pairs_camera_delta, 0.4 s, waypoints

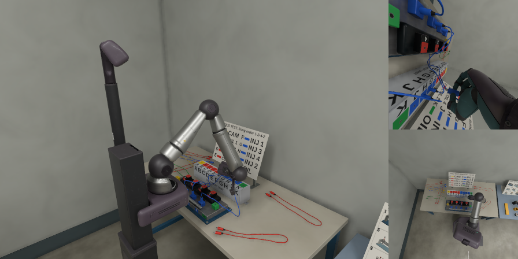R 198 249 1416, 39 15 91, -90 -13 41, 1, tips 18 36 106, 18 60 107, 7 45 63, -10 43 56, -22 42 51. Base. Camera 903, -4 -95 -32

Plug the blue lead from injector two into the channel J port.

position x=+58 y=+17 z=+44 rotation rx=+0.6 ry=-0.6 rz=-1.7 grip=-1 thumb thumb_x=+0 thumb_y=+7 thumb_z=-4 index index_x=+1 index_y=-8 index_z=-4 middle middle_x=+0 middle_y=+0 middle_z=+1 ring ring_x=+0 ring_y=+0 ring_z=+0 little little_x=+0 little_y=+0 little_z=+0 | base forward=+0 left=+0 turn_left=+0.0
